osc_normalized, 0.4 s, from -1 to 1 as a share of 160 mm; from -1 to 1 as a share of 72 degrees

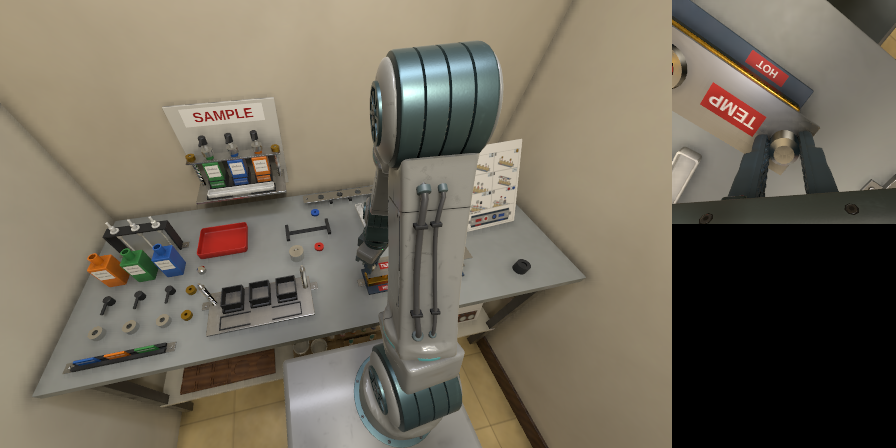R 373 -48 94, -1 -1 -100, -65 76 0, 25. Base. Head -12 49. Camera 0 135 736, 65 -13 -75, -20 -98 0

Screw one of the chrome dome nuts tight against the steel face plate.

[-0.002, 0.001, 0.000, 0.003, -0.005, -0.172, 1.00, 0.000, 0.000, 0.000, 0.000, 0.000]
